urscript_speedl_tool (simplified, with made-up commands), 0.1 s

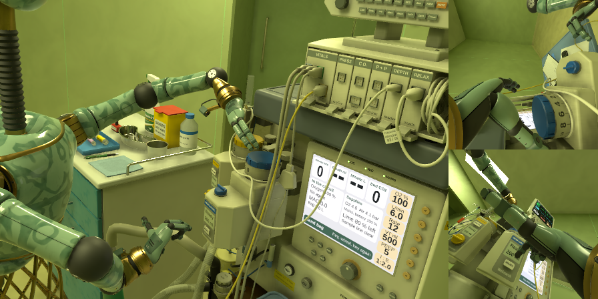R -40 527 822, 76 20 61, 25 -97 0, 10, tips 104 15 35, 18 41 103, 4 34 54. L 95 336 925, 63 76 -15, 4 16 99, 81, tips 13 22 97, 18 -100 97, 3 -101 99. Camera 1571, 3 36 93, 100 -8 0

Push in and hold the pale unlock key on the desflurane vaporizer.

right: speedl(in_tool([-0.030, -0.002, 0.079, 0.00, 0.00, 0.00]), a=5)
right: rq_move(224)
right: set_thumb([0.000, 0.000, 0.000])
right: set_index([0.000, 0.000, 0.000])
right: set_middle([0.000, 0.000, 0.000])
left: speedl(in_tool([0.005, -0.001, -0.003, 0.00, 0.00, 0.00]), a=5)
left: rq_move(0)
left: set_thumb([0.000, 0.000, 0.000])
left: set_index([0.000, 0.000, 0.000])
left: set_middle([0.000, 0.000, 0.000])
